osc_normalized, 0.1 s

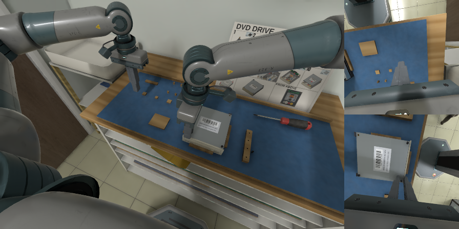R 415 92 64, -1 0 -100, -100 1 1, 13. L 522 362 94, 1 -1 -100, 1 100 -1, 0. Camera 126 32 510, 59 25 -77, 39 -92 0

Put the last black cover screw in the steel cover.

[0.001, -0.008, 0.031, 0.000, 0.000, 0.000, 0.67, 0.000, 0.000, 0.000, 0.000, 0.000, 0.000, 0.99]
